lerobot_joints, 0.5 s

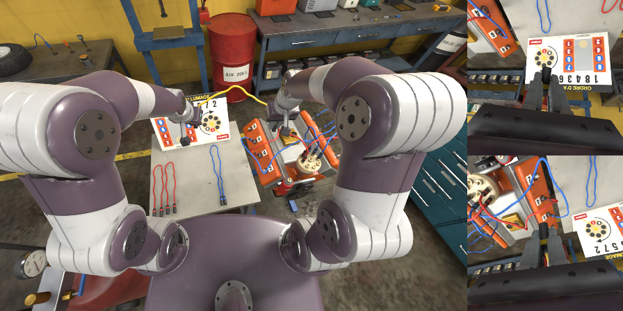R joints -5 2 20 103 0 39 -1, 467 -145 1259, 28 3 -96, -10 99 0, 15. L joints -6 -4 20 115 -1 17 2, 474 152 1263, 52 -5 -85, 10 100 0, 15. Torso joints 886. Base. Head 0 57. Camera 17 8 1748, 54 0 -84, 0 -100 0
{"right_j1.pos": -5.2, "right_j2.pos": 2.4, "right_j3.pos": 19.9, "right_j4.pos": 102.8, "right_j5.pos": 0.4, "right_j6.pos": 38.5, "right_j7.pos": -0.9, "right_grip.pos": 16, "left_j1.pos": -6.2, "left_j2.pos": -3.5, "left_j3.pos": 20.2, "left_j4.pos": 114.8, "left_j5.pos": -1.2, "left_j6.pos": 17.0, "left_j7.pos": 1.5, "left_grip.pos": 15, "t1.pos": 886.0, "forward.pos": 0.0, "left.pos": 0.0, "turn_left.pos": 0.0, "pan.pos": 0.1, "tilt.pos": 57.3}

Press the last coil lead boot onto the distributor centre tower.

{"right_j1.pos": -5.5, "right_j2.pos": 3.0, "right_j3.pos": 19.8, "right_j4.pos": 102.2, "right_j5.pos": 0.2, "right_j6.pos": 38.7, "right_j7.pos": -0.4, "right_grip.pos": 1, "left_j1.pos": -5.7, "left_j2.pos": -3.0, "left_j3.pos": 20.3, "left_j4.pos": 114.4, "left_j5.pos": 0.0, "left_j6.pos": 16.8, "left_j7.pos": 0.2, "left_grip.pos": 0, "t1.pos": 886.0, "forward.pos": -62.9, "left.pos": -116.4, "turn_left.pos": 8.1, "pan.pos": 0.0, "tilt.pos": 57.3}
